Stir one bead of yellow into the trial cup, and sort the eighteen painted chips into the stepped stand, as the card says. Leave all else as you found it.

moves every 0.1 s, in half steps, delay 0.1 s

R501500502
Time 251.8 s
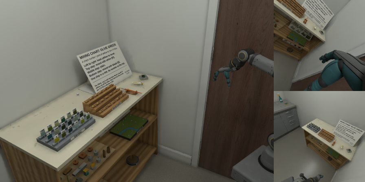C528 R620646539500600500443500582081t513490603i518589604m503590605e676621455

R501498502
R501490502e500490500
R501480502e500480500
R501468502e500466500
R501456502e500456500
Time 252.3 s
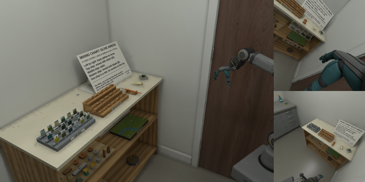C528 R620643539500600500443500582081t513490603i518589604m503590605e676618455

R500444500e500448500
R500434500e499444502
R498434501e499444502
R499438502e499444502
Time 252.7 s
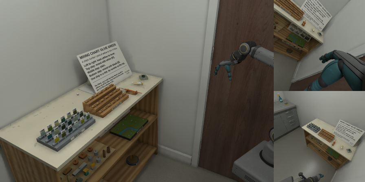C528 R620633539500600500443500582081t513490603i518589604m503590605e676610455

R501444502e498444501
R501444502e500444500
R501444502e500444500
R501444502e500444500
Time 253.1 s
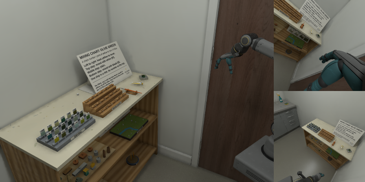C528 R620624539500600500443500582081t513490603i518589604m503590605e676601455

R501444502e500444500
R501446502e500444500
R501444502e500444500
R501446502e500444500
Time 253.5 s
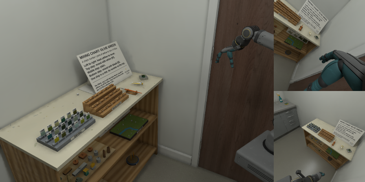C528 R620616539500600500443500582081t513490603i518589604m503590605e676594455

R501444502e500444500
R501442502e500444500
R501444502e500444500
R501444502e500444500
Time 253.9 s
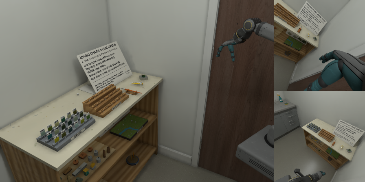C528 R620606539500600500443500582081t513490603i518589604m503590605e676583455

R500446500e500444500
R500446500e500444500
R500446500e500444500
R499446502e500444500
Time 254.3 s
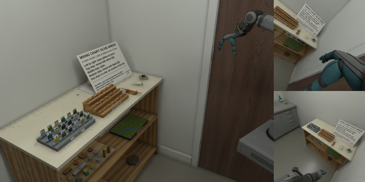C528 R620597539500600500443500582081t513490603i518589604m503590605e676574455

R499444502e500444500
R501444502e500444500
R501446502e500444500
R501450502e501444498
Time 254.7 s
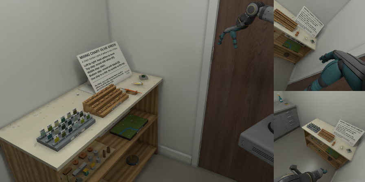C528 R620588539500600500443500582081t513490603i518589604m503590605e676565455

R501460502e501448498
R501472502e501462498
R501484502
hold
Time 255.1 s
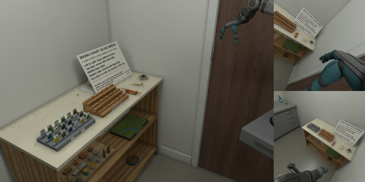C528 R620583539500600500443500582081t513490603i518589604m503590605e676558455

hold
hold
hold
B502500501
B507500503
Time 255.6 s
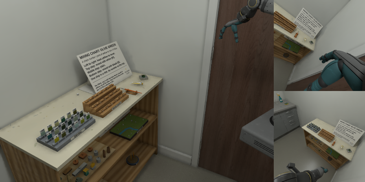C528 R620583539500600500443500582081t513490603i518589604m503590605e676558455

B515500507
B524501511
B532501514
B540501517
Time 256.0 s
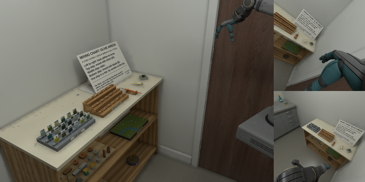C528 R612583545500600500441500581081t513490603i518589604m503590605e670558462

B547501521
B553502524
B559502527
B564503529
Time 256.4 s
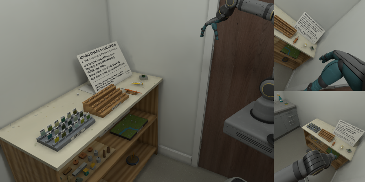C528 R593582557500600500436500577081t513490603i518589604m503590605e657558478

B569503531
B572503532
B574503533
B575503533
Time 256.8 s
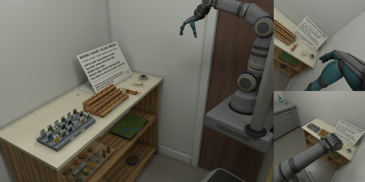C528 R566583571500600500429500570081t513490603i518589604m503590605e636558499

B576503534
B575503534
B573503533
B571503531
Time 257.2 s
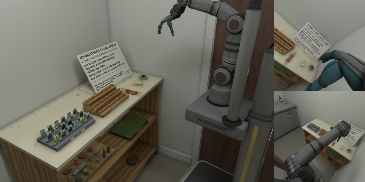C528 R535583584500600500422500563081t513490603i518589604m503590605e612558518

B568503530
B563503528
B557502526
B552502523
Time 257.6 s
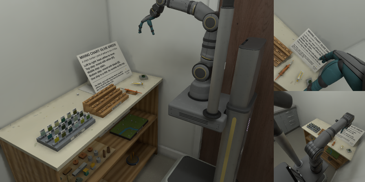C528 R508583592500600500418500557081t513490603i518589604m503590605e590558533

B545502521
B538501517
B530500514
B522500510
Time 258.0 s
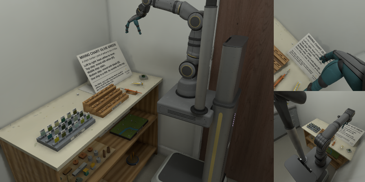C528 R491583596500600500415500552081t513490603i518589604m503590605e576558542

B514501506
hold
hold
hold
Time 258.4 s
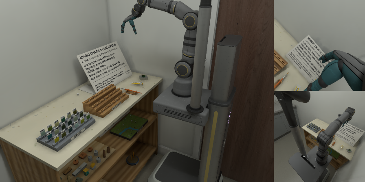C528 R487583597500600500414500551081t513490603i518589604m503590605e573558543

hold
hold
R502514506500492500500t500503501i500497501m500497500
R504530511500484500500t500509501i500491501m500491500
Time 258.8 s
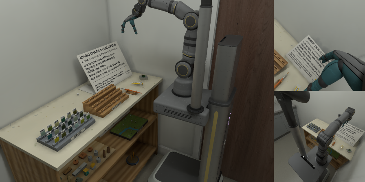C528 R488583597500600500414500551081t513490603i518589604m503589605e573558543

R507554517500470500500t500512501i500489501m500488500
R509570522500462500500t500512500i500488500m500488500
R512580526500456500500t500511500i500490500m500488500
R513584528500454500500t500504500i500498500m500498500
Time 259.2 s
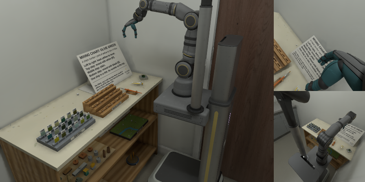C528 R489593600500600500406500534058t513504605i518574606m503575605e574558544

R512586526500452500500t501517499i500489499m500493499
R512588526500450500500t500503500i500497500m500497500
R513588528500450500500t500512499i500493500m500494500
R513588528500452500500t499495500i500502500m500499500
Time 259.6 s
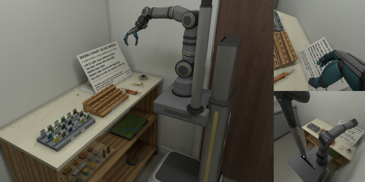C528 R491607604500600500400500507043t513513604i518568605m503569605e570558548

R511588528500452500500
R512588526500452500500t500494500m500501500
R512588526500450500500
R512588526500450500500
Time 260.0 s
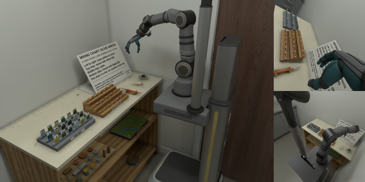C528 R493621608500600500402500480047t513510604i518569605m503569605e562558553

R513588528500452500500
R513588528500452500500
R512588526500452500500
R512588526500452500500
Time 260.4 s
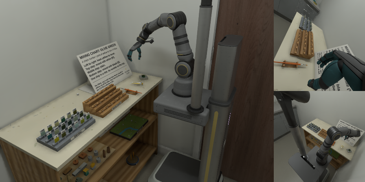C528 R495635612500600500411500455047t513509604i518569605m503569605e551562562

R512588526500452500500
R512588526500452500500
R512588526500452500500
R512588526500450500500
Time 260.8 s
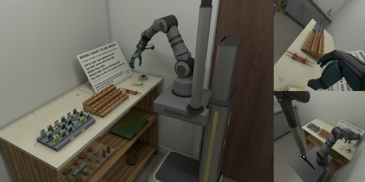C528 R497650616500600500426500432047t513509604i518569605m503569605e542569572

R512588526500452500500
R511584524500454500500
R511572522501460502500
R509556516501468502500
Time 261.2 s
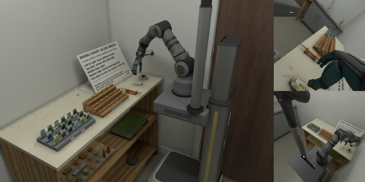C528 R499663620500600500446500416047t513509604i518569605m503569605e536578581

R505534511
hold
hold
hold
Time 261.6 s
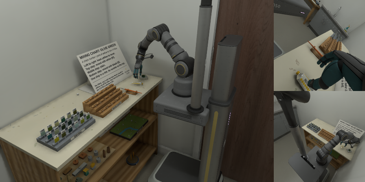C528 R499668621500600500454500411047t513509604i518569605m503569605e535582584

hold
R498520507500502500500
R494540514500504500500
R493560519500506500500e480540523
R493568517
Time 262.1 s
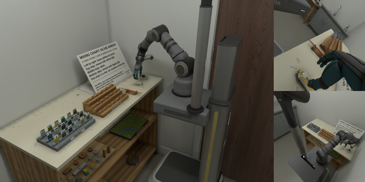C528 R499673623500600500452500412047t513509604i518569605m503569605e534585586

R497566511
R497558505502502499500
R501540502
hold
